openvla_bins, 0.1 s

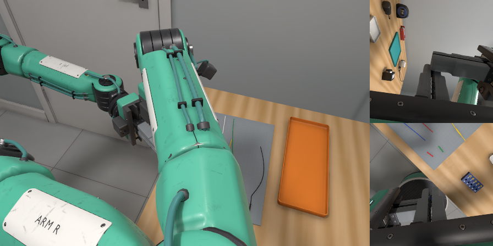R -38 30 637, 0 68 73, 62 57 -53, 3. L -55 48 631, 61 58 -54, 1 -69 -73, 3. Camera 1506, 1 -69 -73

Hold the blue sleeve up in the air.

128 128 128 128 128 128 12 128 128 128 128 128 128 7
